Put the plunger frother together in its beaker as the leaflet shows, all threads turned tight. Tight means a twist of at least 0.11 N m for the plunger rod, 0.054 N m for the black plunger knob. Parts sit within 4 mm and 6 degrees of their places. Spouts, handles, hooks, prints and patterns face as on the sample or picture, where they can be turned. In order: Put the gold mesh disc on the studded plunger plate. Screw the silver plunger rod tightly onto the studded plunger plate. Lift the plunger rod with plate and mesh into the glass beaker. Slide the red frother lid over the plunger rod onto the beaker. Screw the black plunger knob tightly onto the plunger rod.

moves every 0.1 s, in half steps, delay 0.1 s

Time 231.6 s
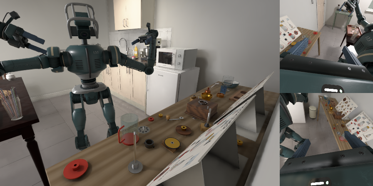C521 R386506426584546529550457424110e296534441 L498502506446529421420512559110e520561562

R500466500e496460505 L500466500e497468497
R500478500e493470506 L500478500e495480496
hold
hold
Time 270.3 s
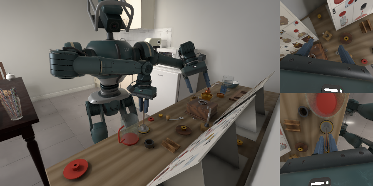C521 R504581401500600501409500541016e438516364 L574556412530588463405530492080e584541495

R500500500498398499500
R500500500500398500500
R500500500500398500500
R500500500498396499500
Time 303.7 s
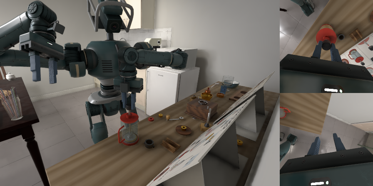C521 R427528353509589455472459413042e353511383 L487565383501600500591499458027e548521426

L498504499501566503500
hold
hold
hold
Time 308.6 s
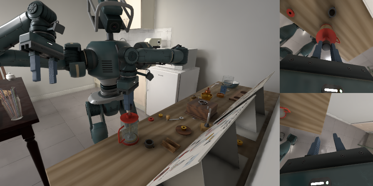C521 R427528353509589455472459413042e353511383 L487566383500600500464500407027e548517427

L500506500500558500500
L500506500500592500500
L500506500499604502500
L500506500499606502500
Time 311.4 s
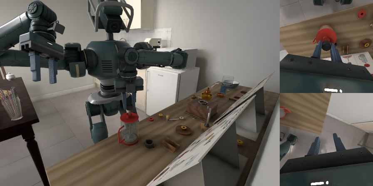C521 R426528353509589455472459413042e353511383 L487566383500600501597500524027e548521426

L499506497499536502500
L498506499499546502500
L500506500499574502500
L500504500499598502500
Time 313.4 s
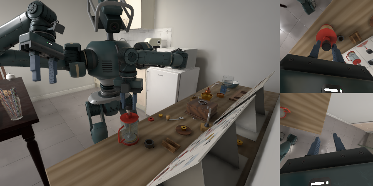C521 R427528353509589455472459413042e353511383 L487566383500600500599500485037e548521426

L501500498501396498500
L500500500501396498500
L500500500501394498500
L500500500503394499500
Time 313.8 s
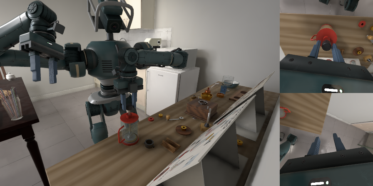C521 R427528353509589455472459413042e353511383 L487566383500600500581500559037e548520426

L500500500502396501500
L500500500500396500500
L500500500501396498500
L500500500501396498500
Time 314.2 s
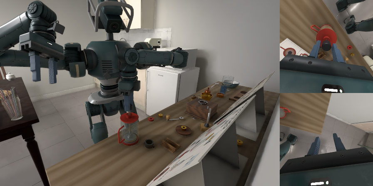C521 R427528353509589455472459413042e353511383 L487566383499600500515500599037e548520427

L500500500501396498500
L500500500501394498500e502506501
L500500500501396498500
L500500500500396500500
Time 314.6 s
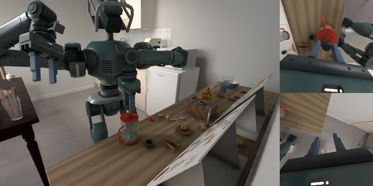C521 R427528353509589455472459413042e353511383 L487566383500600500440500580037e548519427

L500500500500396500500
L500500500501396498500
L500498500503396499500
L500498500503396499500
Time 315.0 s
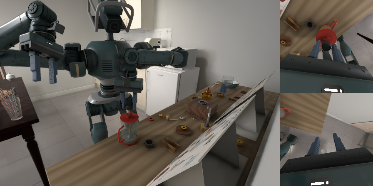C521 R427528353509589455472459413042e353511383 L487566383500600500401500514037e548519427

L500500500501396498500
L500500500501394498500
L500500500501394498500
L500500500501398498500
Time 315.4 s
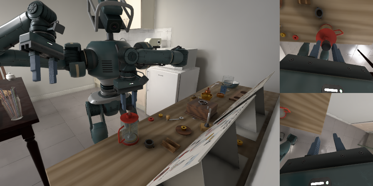C521 R427528353509589455472459413042e353511383 L487566383500600500420500440037e548518427

L500500500500432500500
L500500500500472500500
L500500500500494500500
L500500500500500500463
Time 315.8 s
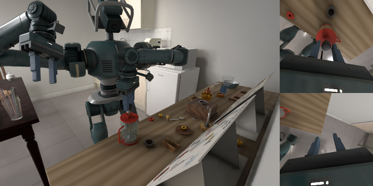C521 R427528353509589455472459413042e353511383 L487566383500600500459500409037e548517427

hold
hold
hold
hold
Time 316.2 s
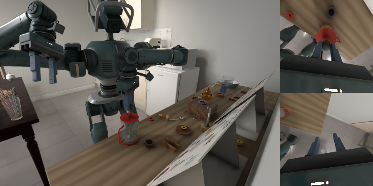C521 R427528353509589455472459413042e353511383 L487566383500600500460500409027e548517427

L500502500
L500504500500502500500
L500506500500536500500
L500506500499578502500
L500506500499600502500
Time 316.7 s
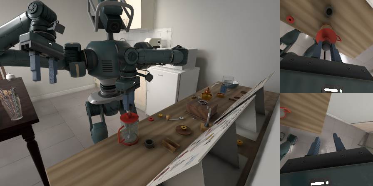C521 R427527353509589455472459413042e353511383 L487566383500600500443500418027e548517427

L498506499499604502500
L498506499499604502500
L499506497499606502500
L501506498499608502500
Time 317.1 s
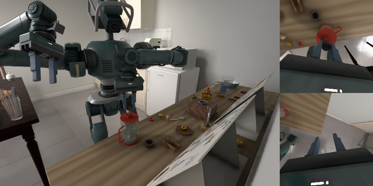C521 R427528353509589455472459413042e353511383 L487566383500600500402500480027e548518427

L500506500498606503500
L500506500498606503500
L498506499499606502500
L498506499499606502500
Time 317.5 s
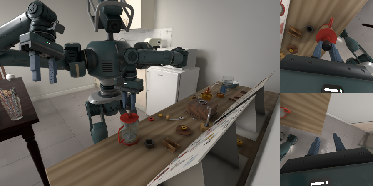C521 R426528353509589455472459413042e353511383 L487566383500600500412500548027e548519427

L500506500499608502500
L500506500499606502500
L500506500499606502500
L501506498501606503500
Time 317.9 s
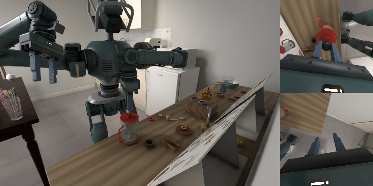C521 R426528353509589455472459413042e353511383 L487566383500600500481500598027e548520426

L501506498501606503500
L500506500499608502500
L500506500499606502500
L500506500499606502500
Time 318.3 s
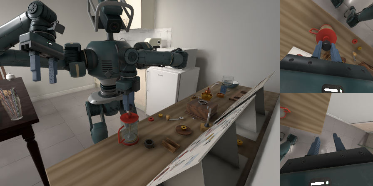C521 R427528353509589455472459413042e353511383 L487566383500600500548500588027e548520426

L499506497499606502500
L499506497499606502500
L500506500499604502500
L500506500498606503500
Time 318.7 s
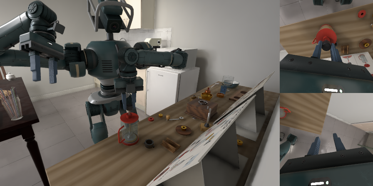C521 R427528353509589455472459413042e353511383 L487566383500600501598500518027e548521426

L498506499498606503500
L498504499499606502500
L498504499499604502500
L498504499499572502500
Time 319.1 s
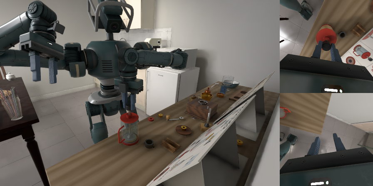C521 R427528353509589455472459413042e353511383 L487566383500600500583500444027e548521426

hold
hold
hold
L500500500500500500500
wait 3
L500500500500500500510
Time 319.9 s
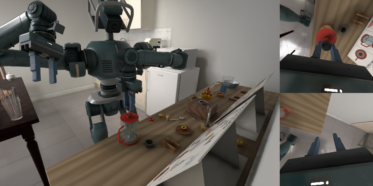C521 R427528353509589455472459413042e353511383 L487566383501600500568500427027e548521426

L500500500500500500509
hold
hold
L500500500500492500500
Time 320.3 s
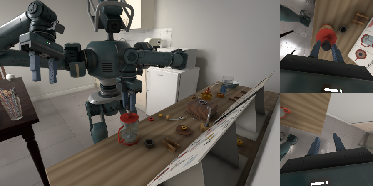C521 R427528353509589455472459413042e353511383 L487566383501600500568500427036e548521426

L500502500500454500500
L498502499500414500500
L500502500502398501500
L500500500502396501500
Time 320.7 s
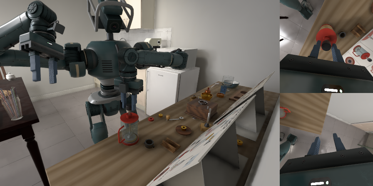C521 R427528353509589455472459413042e353511383 L487566383500600500593500462036e548521426

L500500500501394498500
L500500500501394498500
L500500500501394498500
L500500500501394498500
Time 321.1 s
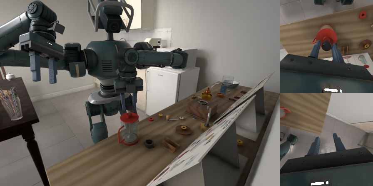C521 R426528353509589455472459413042e353511383 L487566383500600500592500539036e548521426

L500500500501396498500
L500500500500394500500
L500500500500394500500
L500498500502396501500
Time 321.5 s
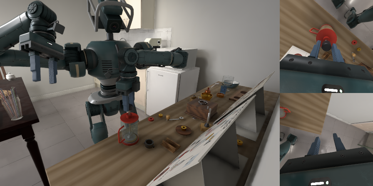C521 R427528353509589455472459413042e353511383 L487566383500600500536500593036e548520426

L501498498503396499500
L501500498501394498500
L500500500501394498500
L500500500501402498500
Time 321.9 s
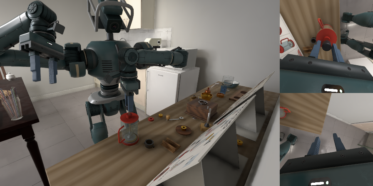C521 R427528353509589455472459413042e353511383 L487566383500600500459500591036e548519427

L500500500500428500500
L499500502500452500500
L500500500500464500500
L500500500500466500500
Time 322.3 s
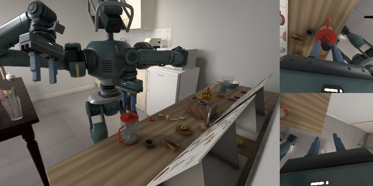C521 R427528353509589455472459413042e353511383 L487566383500600500422500563036e548519427

L500500500501466498500
L500500500501460498500
L500500500500434500500e502502501
L500500500500418500500
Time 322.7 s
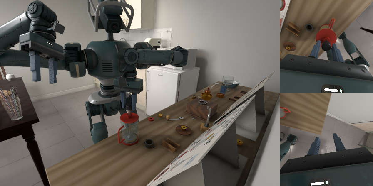C521 R426528353509589455472459413042e353511383 L487566383500600500406500533036e548518427

L500500500500446500500
L500500500500480500500
hold
L500500500500500500464
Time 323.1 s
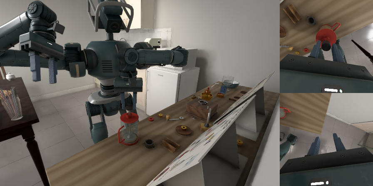C521 R426528353509589455472459413042e353511383 L487566383500600499400500500036e548518427

hold
hold
hold
hold
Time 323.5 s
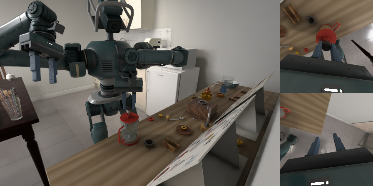C521 R427528353509589455472459413042e353511383 L487566383500600499400500500027e548518427

L500504500
L500508500500510500500
L500510500500548500500
L500512500500586500500
L500512500500602500500
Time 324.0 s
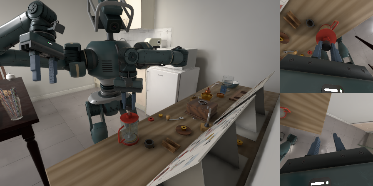C521 R427527353509589455472459413042e353511383 L487566383500600499401500516027e548518427

L501514498500600500500
L501514498500574500500
L500514500500548500500
L500514500500538500500
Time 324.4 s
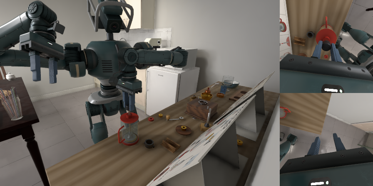C521 R426528353509589455472459413042e353511383 L487566383500600500435500576027e548519426

L501516498500536500500
L501516498501536503500
L501516498501542503500
L500518500500568500500
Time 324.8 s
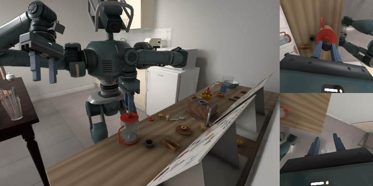C521 R426527353509589455472459413042e353511383 L487566383500600500458500591027e548519427

L502518501500592500500
L503520499500602500500
L501522498500606500500
L501522498500606500500
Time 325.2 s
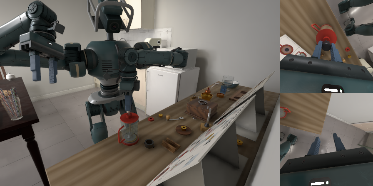C521 R426527353510589455472459413042e353511383 L487566383500600499524501597027e548520427

L501522498502600501500
L501522498502582501500
L501522498500564500500
L501522498500556500500
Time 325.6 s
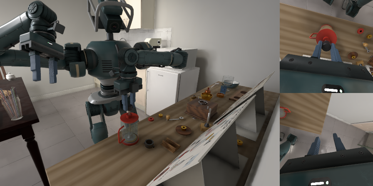C521 R426527353510589455472459413042e353511383 L487567383500600500576500565027e548520426

L501520498500554500500
L501520498502554501500
L501518498502550501500
L501518498500538500500
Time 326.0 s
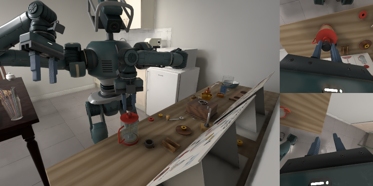C521 R426527353510589455472459413042e353511383 L487567383500600500595500530027e548521426

L501518498500526500500
L501518498500520500500
L501518498502518501500
L500518500502518501500
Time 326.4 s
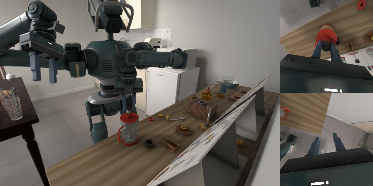C521 R426527353510589455472459413042e353511383 L487567383500600500600500507027e548521426

L500518500500518500500
L501518498500520500500
L501518498502520501500
L501518498502518501500
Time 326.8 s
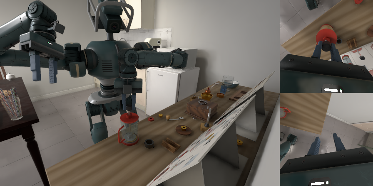C521 R426527353510589455472459413042e353511383 L487567383500600500600500493027e548521426

L500518500500518500500
L500518500500518500500
L501502498500500500500
hold
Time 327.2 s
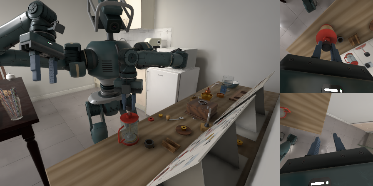C521 R426527353509589455472459413042e353511383 L487567383500600500598500483027e548521426

hold
L500502500
hold
L500502500500500500515
hold
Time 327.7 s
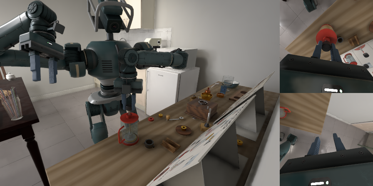C521 R427527353509589455472459413042e353511383 L487567383500600500599500485027e548521426

hold
hold
L500500500500500500508
L500494500
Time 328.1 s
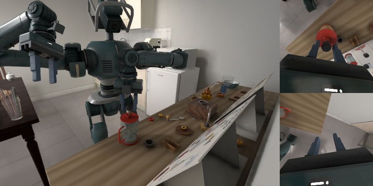C521 R427527353509589455472459413042e353511383 L487567383500600500599500485042e548521427

L500484500
L502472501497500501500
L505464503496500500500
L509458508488500500500
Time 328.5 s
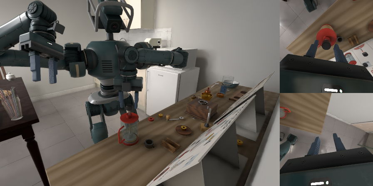C521 R427528353509589455472459413042e353511383 L487565383500600500599500485050e548519427

L515454511481500501500
L521458516476500502500
L526466519470498504500
L528472520466498504500
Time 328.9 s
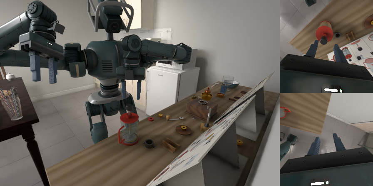C521 R426528353510589455472459413042e353511383 L490554385499599486599499485050e554515431

L528474523467500502500
L525478521471500502500
L521480516476500502500
L516486512481500501500
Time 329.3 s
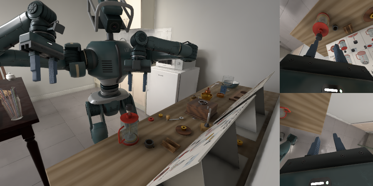C521 R427528353510589455472459413042e353511383 L496549390496593462599498486050e565514441

L509490508488500500500
L504496505493500501500
hold
hold
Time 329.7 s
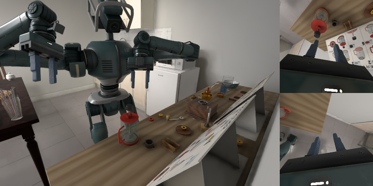C521 R426528353510589455472459413042e353511383 L498546392495588453599498486050e569514446

L500500500
hold
hold
hold
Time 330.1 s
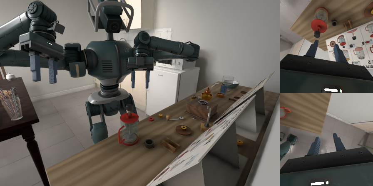C521 R427528353509589455472459413042e353511383 L498546392495588452599498486050e569514446

hold
hold
hold
hold
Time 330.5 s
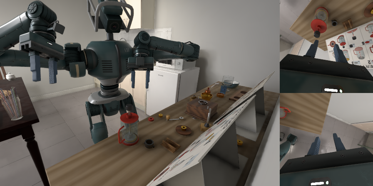C521 R427528353509589455472459413042e353511383 L498546392495588452599498486050e569514446

done
